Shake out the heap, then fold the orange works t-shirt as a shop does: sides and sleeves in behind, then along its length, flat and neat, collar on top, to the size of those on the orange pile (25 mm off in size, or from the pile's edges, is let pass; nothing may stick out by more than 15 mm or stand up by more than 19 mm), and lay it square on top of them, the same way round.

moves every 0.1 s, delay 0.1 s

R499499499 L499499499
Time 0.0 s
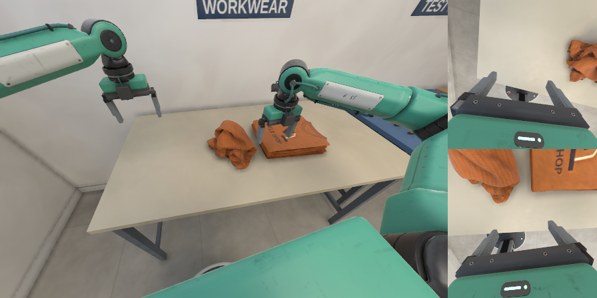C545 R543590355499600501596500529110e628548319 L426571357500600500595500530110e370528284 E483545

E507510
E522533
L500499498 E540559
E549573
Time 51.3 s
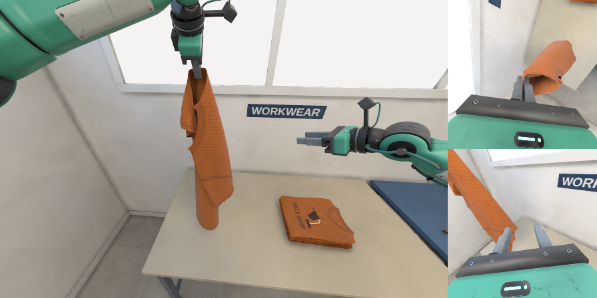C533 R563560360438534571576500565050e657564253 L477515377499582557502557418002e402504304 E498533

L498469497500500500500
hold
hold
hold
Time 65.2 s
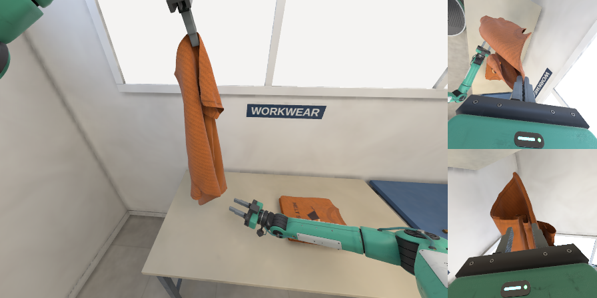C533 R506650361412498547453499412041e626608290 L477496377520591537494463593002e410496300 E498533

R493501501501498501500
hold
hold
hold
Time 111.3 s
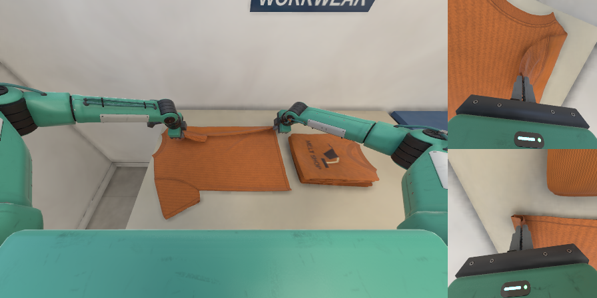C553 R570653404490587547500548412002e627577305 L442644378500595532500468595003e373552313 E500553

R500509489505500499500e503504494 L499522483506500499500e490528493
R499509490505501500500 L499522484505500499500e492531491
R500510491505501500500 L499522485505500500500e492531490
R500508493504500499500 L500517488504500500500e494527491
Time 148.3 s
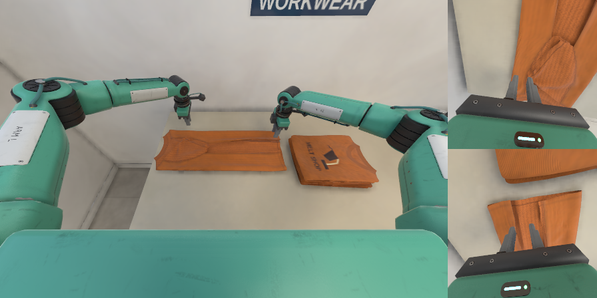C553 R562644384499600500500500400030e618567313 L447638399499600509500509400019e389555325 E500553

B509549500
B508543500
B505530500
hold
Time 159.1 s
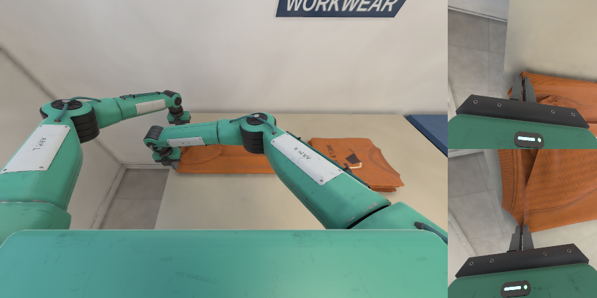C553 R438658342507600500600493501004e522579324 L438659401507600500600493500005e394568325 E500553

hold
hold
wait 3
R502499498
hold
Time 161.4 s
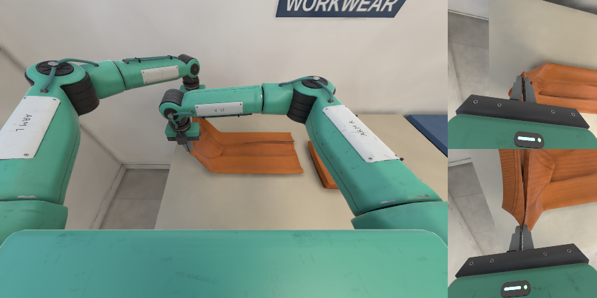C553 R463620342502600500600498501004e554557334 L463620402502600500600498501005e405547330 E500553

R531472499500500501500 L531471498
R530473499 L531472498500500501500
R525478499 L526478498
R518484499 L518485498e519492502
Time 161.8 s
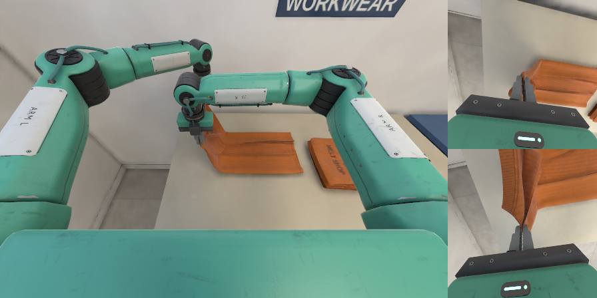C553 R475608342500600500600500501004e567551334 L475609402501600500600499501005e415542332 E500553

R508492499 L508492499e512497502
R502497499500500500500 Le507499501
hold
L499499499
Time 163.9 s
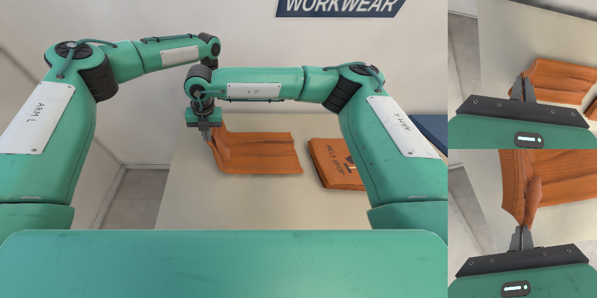C553 R481606342499600500600501501004e574550333 L482606402499600500600501501005e421540332 E500553

R512507499 L512507498
R509505499500500502500 L509504498500500502500
hold
hold
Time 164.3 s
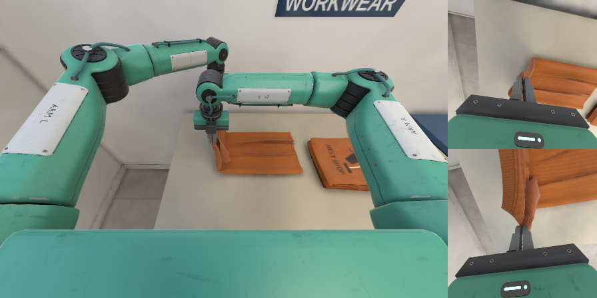C553 R486609342495600500600505501004e580553332 L486609402495600500600505501005e426541333 E500553

L499499499
hold
hold
hold
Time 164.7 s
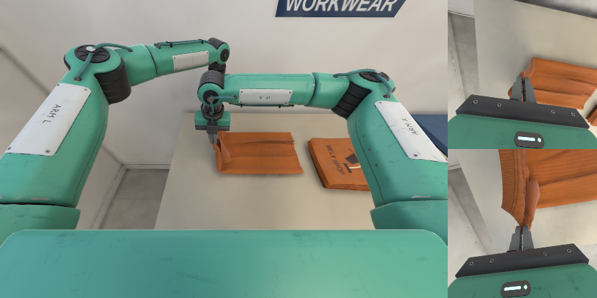C553 R486609342495600500600505501004e581553332 L486609402495600500600505501005e427541333 E500553

B500497500
R500499498 B500488500
B500475500
B500462501
B500451500
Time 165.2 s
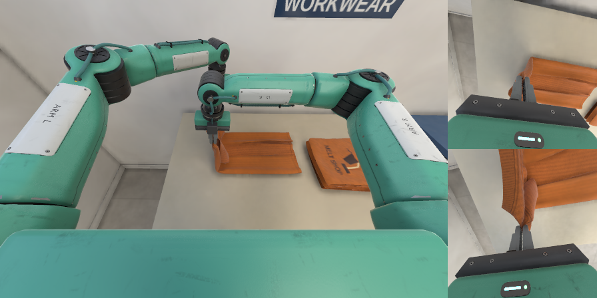C553 R487609342496600500600504501004e583553332 L487609402496600500600504501005e429541333 E500553

B500442500
B500437500
B500433501
B500434500
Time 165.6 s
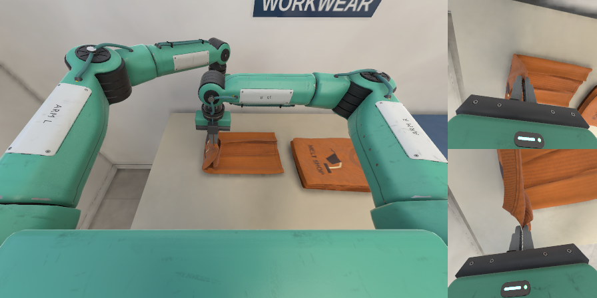C553 R486609342495600500600505501004e581553332 L487609402495600500600505501005e427541333 E500553

R500499499 B500436500
B501442500
B501451500
B500462500
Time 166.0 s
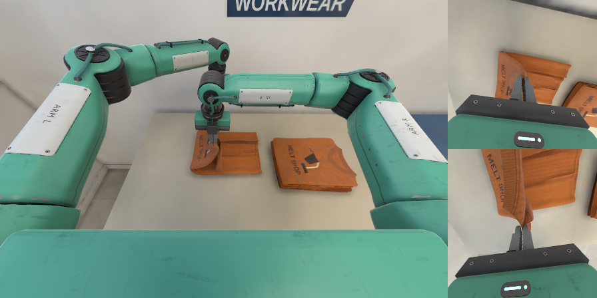C553 R486609342495600500600505501004e580553332 L486609402495600500600505501005e426541333 E500553

B500474500
B500487500
hold
hold
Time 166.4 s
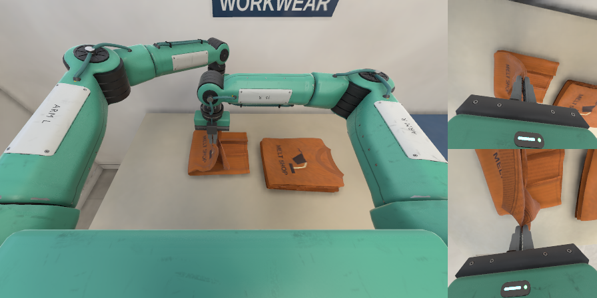C553 R485609342494600500600506501004e579553332 L486609402495600500600505501005e425541333 E500553

hold
hold
hold
hold
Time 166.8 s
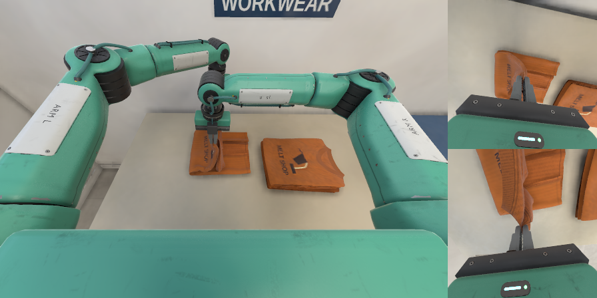C553 R486609342495600500600505501004e581553332 L487609402495600500600505501005e427541333 E500553

hold
hold
hold
B500507500
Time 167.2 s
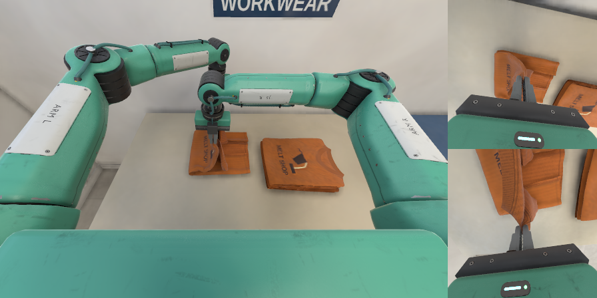C553 R486609342495600500600505501004e581553332 L486609402495600500600505501005e427541333 E500553

B500518500
B500531499
B500543499
B500554500
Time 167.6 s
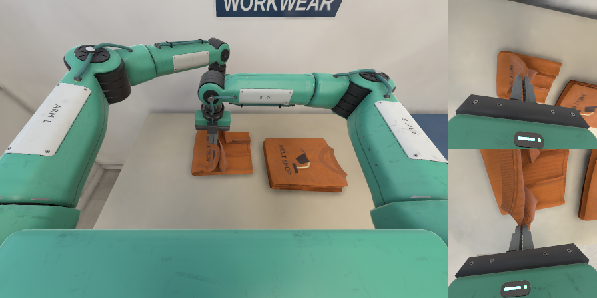C553 R485609342494600500600506501004e579553332 L486609402494600500600506501005e425541333 E500553

B500560500
B500564500
B500567499
B500567499
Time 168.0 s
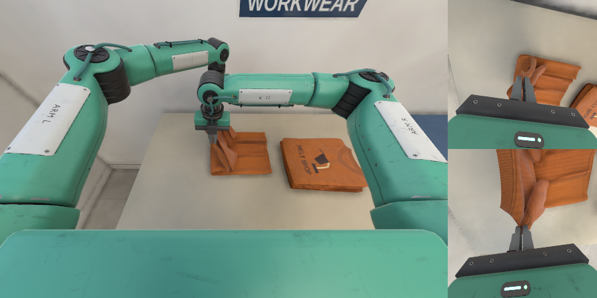C553 R486609342495600500600505501004e581553332 L486609402495600500600505501005e427541333 E500553

B500563500
B500555501
B500547500
B500537500
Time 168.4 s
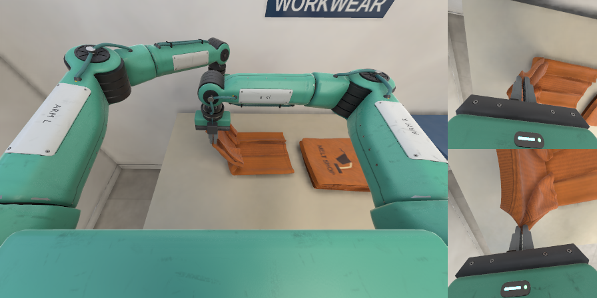C553 R487609342495600500600505501004e582553332 L487609402495600500600505501005e428541333 E500553

B500524500
hold
hold
hold
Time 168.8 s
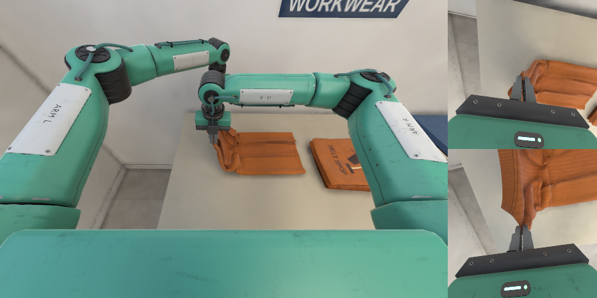C553 R487609342495600500600505500004e583553332 L487609402495600500600505501005e429541333 E500553

hold
hold
hold
hold
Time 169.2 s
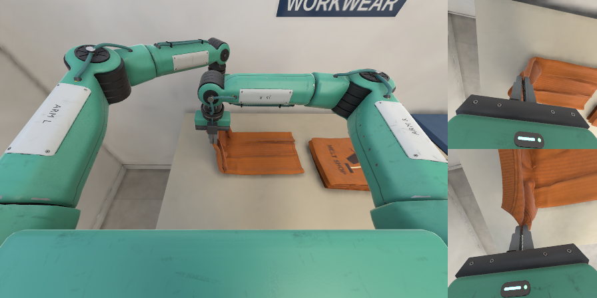C553 R486609342495600500600505501004e581553332 L486609402495600500600505501005e426541333 E500553

hold
hold
hold
hold
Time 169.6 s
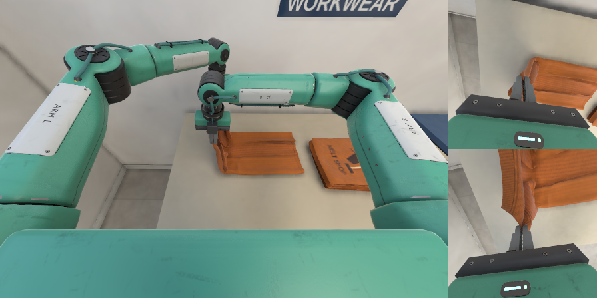C553 R486609342495600500600505501004e581553332 L486609402495600500600505501005e427541333 E500553

hold
hold
hold
hold
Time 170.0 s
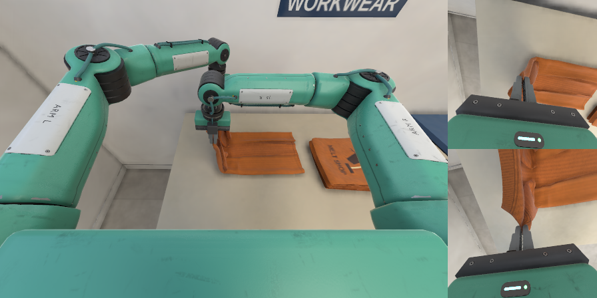C553 R486609342495600500600505501004e581553332 L486609402495600500600505501005e427541333 E500553

R493502498 L492501498500500499500
R485505498500500499500 L484505497
R476511498500500498500 L475510497500500498500
R471515497500499497500 L470515497500500497500
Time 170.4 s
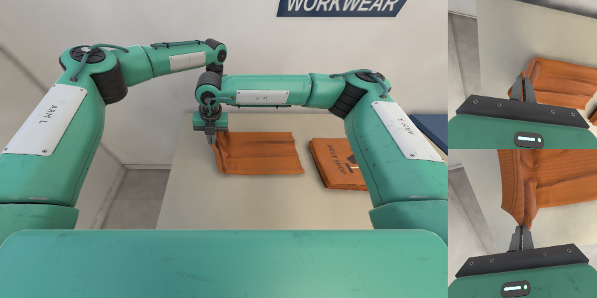C553 R483610342495600500600505500004e578553333 L483610401496600500600504501005e423542333 E500553

R470519497500499497500 L469518498500500497500
R471520497500500498500 L471519498500500498500e479509497
R473521497501500499500 L473520498500500498500
R474522498501500499500 L474521497
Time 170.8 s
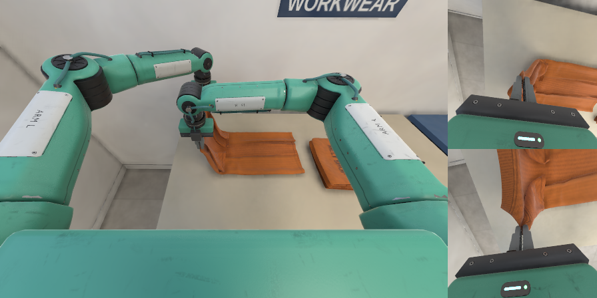C553 R472618341500600499600500501004e565557334 L472618401499600500600501501005e412545331 E500553

R475524498 L475524497500499499500
R476525499500500499500 L476525499
R477526499 L477526499500500499500
R478526499500500499500 L479526499
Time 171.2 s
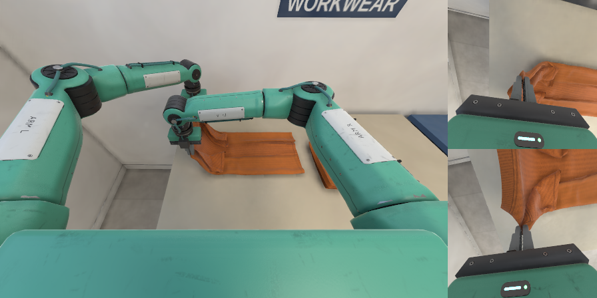C553 R461628341502600500600498501004e552562334 L461628400501600500600499502005e404550329 E500553

R479527499 L479527499501500499500e491515498
R480527498 L480528499501500499500
R481528498501500499500 L480527499500500498500
R481527499 L481527499
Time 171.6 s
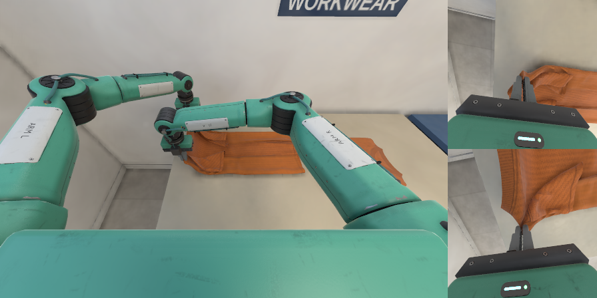C553 R452639341503600499600497501004e542568332 L452638400503600500600497501005e399555328 E500553

R481529499500500499500 L481529499500500499500
R482529499500500499500 L482530499501500499500
R483530498 L483530499501500498500e498518498
R485528499501500499500 L484528499
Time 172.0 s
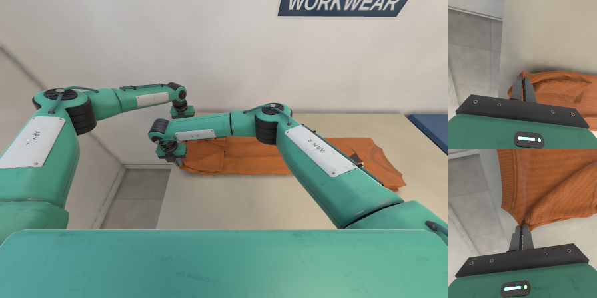C553 R444651341505600499600495501004e531575328 L444651400505600500600495501005e395563326 E500553

R489523499 L488523499500500499500
R492516499500500499500 L493516499
R497508499 L497508499
R500502498
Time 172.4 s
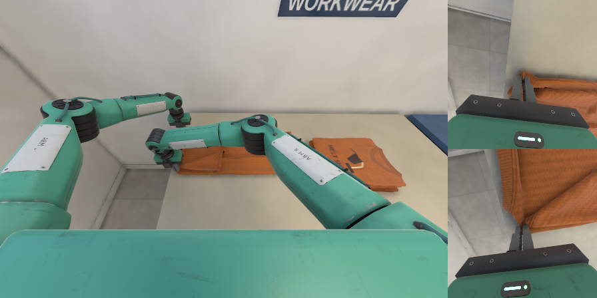C553 R439662341507600500600493501004e523581324 L438662400507600500600493501005e394569325 E500553

hold
hold
R501499499500500500536 L501499499500500500535
hold
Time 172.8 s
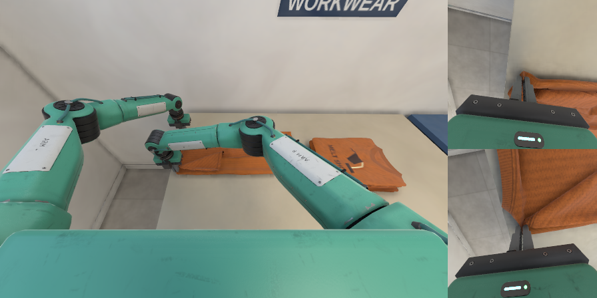C553 R438662341507600500600493501004e522581323 L438662400507600500600493501005e394569325 E500553

hold
L501498499
hold
hold
hold
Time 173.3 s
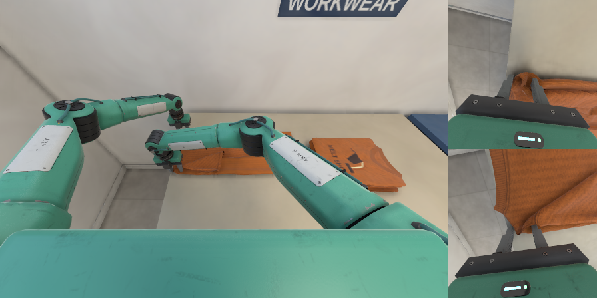C553 R438662341507600500600493501040e522582323 L438662400507600500600493501040e394569325 E500553

R501488499500500502500 L501488498500500502500
R503477499500500504500 L500477498500500504500
R509466499500500505500 L501465499500500505500
R516463496500500505500 L502463499500500505500e502479503
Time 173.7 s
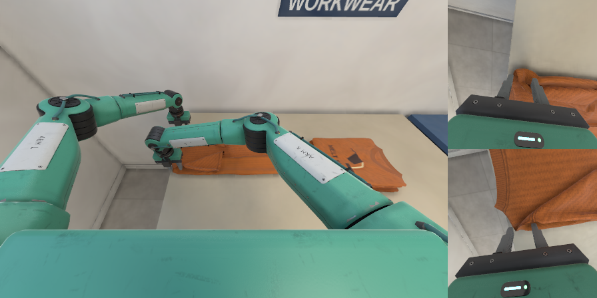C553 R439657341504600500600496501040e525579325 L438657400503600500600497501040e394567325 E500553

R529469494 L503468501e504483504
R540480490 L503480502e505489502
R545488489 L502487502e504498502
R546490488 L502489503e505499502
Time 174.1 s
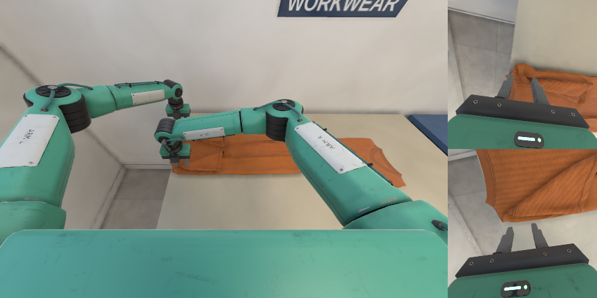C553 R451646338500600500600500501040e540573331 L439647401500600500600500501040e394560325 E500553

R547492487 L502491502e506500503
R548490488 L502489503
R548492487 L502491501
R548492488 L502491502
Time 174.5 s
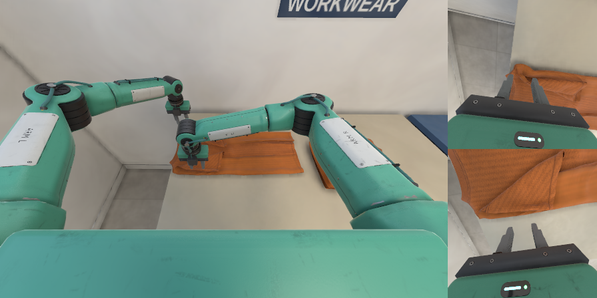C553 R470643333500600500600500501040e559570334 L439643403500600500600500501040e394558326 E500553

R547492488 L502492502
R547493488 L502492503
R547493488 L503491503
R547493487 L503491502
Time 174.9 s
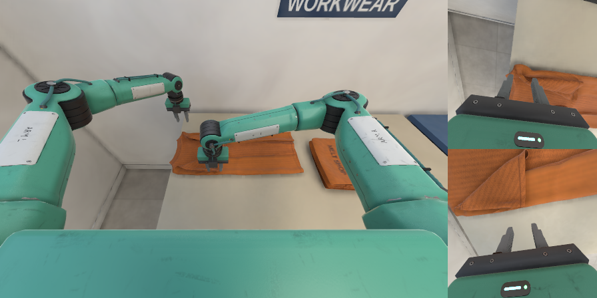C553 R489640329500600500600500501040e578567332 L439640404500600500600500501040e395557326 E500553

R547492487 L502492502
R547492488 L501492502
R547493488 L502492502
R546493488 L502492502
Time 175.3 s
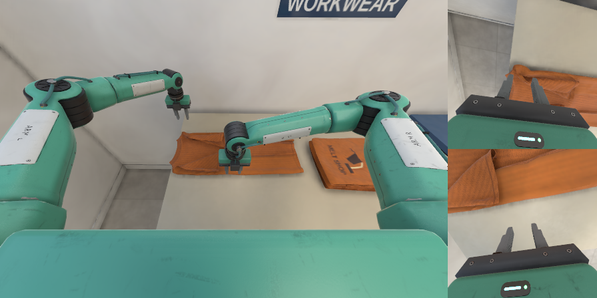C553 R508637324500600500600500501040e597564327 L440637405500600500600500501040e396556327 E500553

R546493487 L502493502
R544493488 L501493502
R536494490 L501494502
R525496493 L501495501
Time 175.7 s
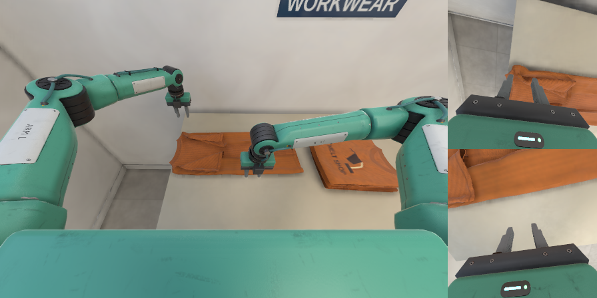C553 R527634319500600500600500501040e615561317 L440634407500600500600500501040e397555327 E500553

R512498496
hold
L499499499
hold
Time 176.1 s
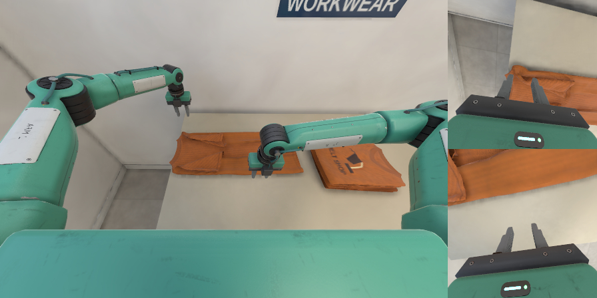C553 R532634318500600500600500501040e622560312 L441634407500600500600500501040e398555328 E500553

hold
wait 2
R499499500 L499499498
hold
hold
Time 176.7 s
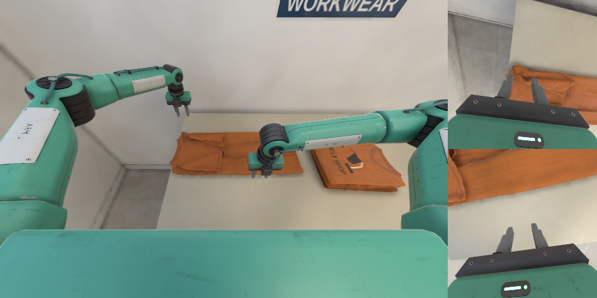C553 R531634318500600500600500501040e622560313 L440634407500600500600500501040e397555328 E500553

hold
R502500498500503500500 L505499494501503501500
R504500498500507500500 L511499489501507502500
R506499498500511500500 L517500484501511504500
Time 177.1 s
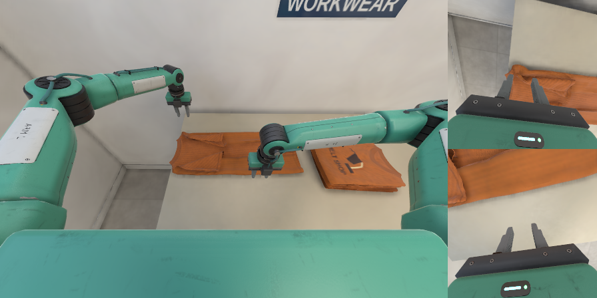C553 R532634318500600500600500498040e622560312 L442634406499600501600501498040e397555327 E500553

R507499498501514500500 L520500481502514505497e505493502
R508499497501515500500 L522501479502515505500e506491502
R508499497500515500500 L521501480502515504500
R507500497500515500500 L521503481502515504500
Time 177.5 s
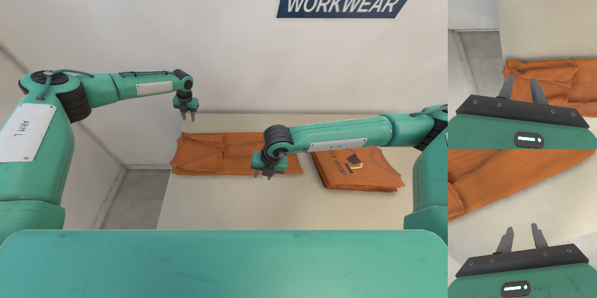C553 R535634318500600500598500478040e625561310 L450634399493600504597508479037e397551328 E500553

R507499498500515500500e505497495 L520502483502515505500
R507499497500515500500e507498494 L520503482502515505500
R506499498500515500500 L520503483502514505500
R506500497500515500500 L519503485502515505500
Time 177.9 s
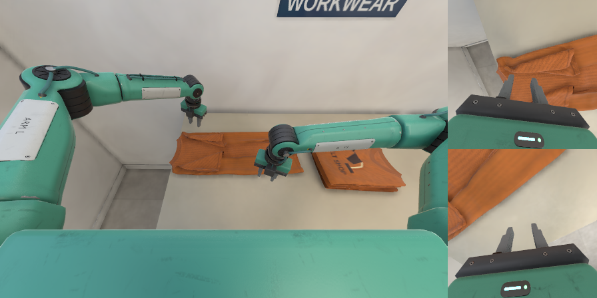C553 R538633317500600500591500458040e628560307 L459636392488599509590515459037e400549328 E500553

R506500497500515500500 L519503486501515505500
R505499497500515500500 L518503488502515505500
R505499498500515499500 L517503489502515504497
R504499498501515499500 L517504490503515504500e514498504
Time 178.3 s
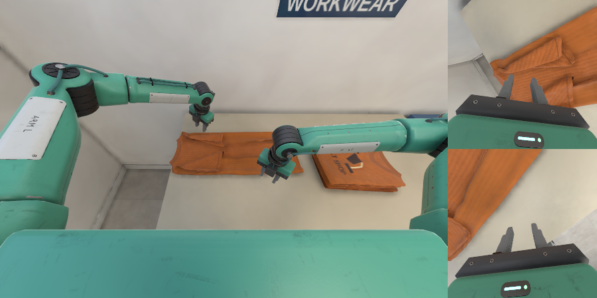C553 R540634316500600500579500439040e630562305 L466637387483597515578523441037e404549330 E500553

R504499497501515500500 L516504492503513504500e515498504
R504499497500515500500 L516504493504512504500e516497504
R504500497500516500500 L517505493505511504500e516500504
R504500497500516500500 L516505493507510504500
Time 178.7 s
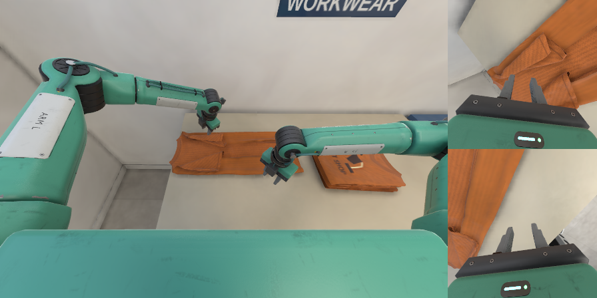C553 R542633316500600500564500423040e632562303 L474639384481595523563530429034e409547331 E500553

R503500497500516500497 L516506493507510503500
R503500498500516500500 L515506494506510503500
R503501498500516500500 L514507494506510504497
R503502497500516500500 L514508495506511504500
